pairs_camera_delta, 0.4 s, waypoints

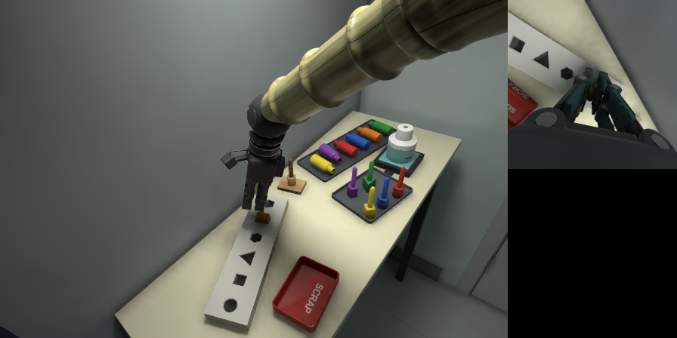R 0 75 710, -14 77 63, 4 -63 78, 10. Camera 1397, -13 -77 -63

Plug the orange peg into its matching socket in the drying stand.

position x=+1 y=+1 z=+1 rotation rx=-0.3 ry=+0.2 rz=-0.1 grip=+20
